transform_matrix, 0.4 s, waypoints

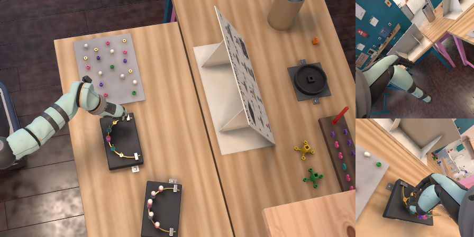R 559 -446 71, 1 0 -100, 89 -46 1, 4, tips 14 27 90, 15 50 92, 5 37 59. L 513 225 315, 0 0 -100, -100 0 0, 81, tips 13 10 103, 18 -89 104, 3 -90 105. Base. Camera 340 -1145 1874, 21 32 -92, 93 -34 9
right matrix: 0.455 0.890 0.005 0.559 0.890 -0.455 -0.002 -0.446 0.001 0.005 -1.000 0.071; gripper: 0.004; thumb: 0.014 0.027 0.090; index: 0.015 0.050 0.092; middle: 0.005 0.037 0.059
left matrix: 0.000 -1.000 -0.002 0.513 -1.000 0.000 0.000 0.225 0.000 0.002 -1.000 0.315; gripper: 0.081; thumb: 0.013 0.010 0.103; index: 0.018 -0.089 0.104; middle: 0.003 -0.090 0.105
base: 0.000 0.000 0.000

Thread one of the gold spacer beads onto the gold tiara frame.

right matrix: 0.454 0.891 0.003 0.558 0.891 -0.454 -0.003 -0.450 -0.001 0.004 -1.000 0.065; gripper: 0.002; thumb: 0.014 0.028 0.090; index: 0.015 0.049 0.091
left matrix: 0.000 -1.000 -0.002 0.513 -1.000 0.000 0.000 0.225 0.000 0.002 -1.000 0.314
